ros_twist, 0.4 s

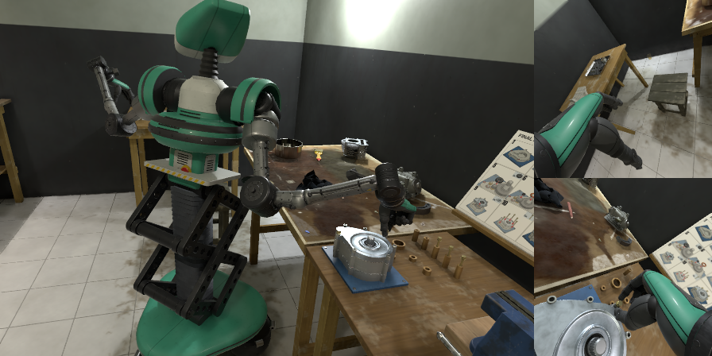R 33 -661 105, 6 -1 -100, 97 -24 6, 6, tips 15 32 124, 17 62 125, 7 44 74, -10 41 66, -22 40 60. L 241 677 226, 0 0 -100, -100 0 0, 96, tips 15 12 123, 21 -106 124, 4 -106 125, -13 -107 122, -28 -104 102. Base. Camera -838 -746 581, 81 44 -39, 50 -86 6

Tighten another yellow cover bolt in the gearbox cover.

right_twist: {linear: {x: 0.000, y: 0.000, z: -0.001}, angular: {x: 0.00, y: 0.00, z: 0.00}}
right_gripper: {position: 0.000}
right_thumb: {thumb_x: -0.012, thumb_y: 0.023, thumb_z: 0.000}
right_index: {index_x: 0.012, index_y: -0.020, index_z: -0.001}
right_middle: {middle_x: 0.000, middle_y: 0.000, middle_z: 0.000}
right_ring: {ring_x: 0.000, ring_y: 0.000, ring_z: 0.000}
right_little: {little_x: 0.000, little_y: 0.000, little_z: 0.000}
left_twist: {linear: {x: 0.000, y: 0.000, z: 0.000}, angular: {x: 0.00, y: 0.00, z: 0.00}}
left_gripper: {position: 0.096}
left_thumb: {thumb_x: 0.000, thumb_y: 0.000, thumb_z: 0.000}
left_index: {index_x: 0.000, index_y: 0.000, index_z: 0.000}
left_middle: {middle_x: 0.000, middle_y: 0.000, middle_z: 0.000}
left_ring: {ring_x: 0.000, ring_y: 0.000, ring_z: 0.000}
left_little: {little_x: 0.000, little_y: 0.000, little_z: 0.000}
cmd_vel: {linear: {x: 0.000, y: 0.000}, angular: {z: 0.000}}
